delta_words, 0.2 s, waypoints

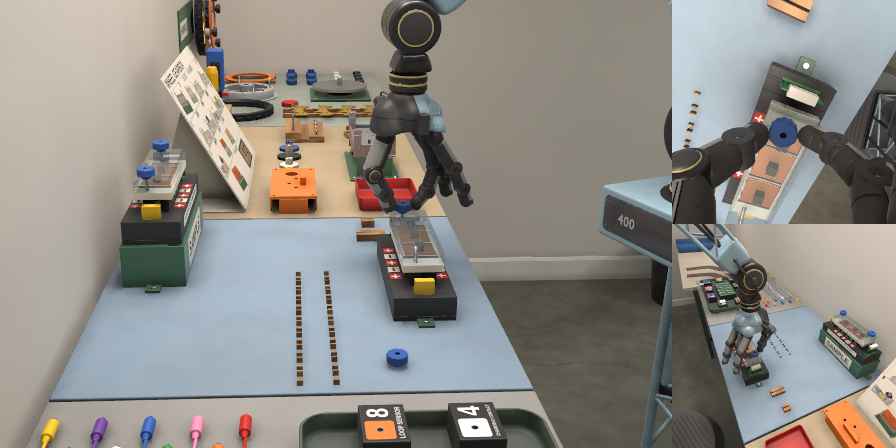R 112 438 1298, -1 100 0, 93 0 37, 27, tips 0 -26 176, 30 95 176, 0 24 179, -30 100 175. Camera 558, 0 35 94, 100 0 0

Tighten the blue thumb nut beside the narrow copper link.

R right 0 open 7t500496500i500500500m500504500r500500500
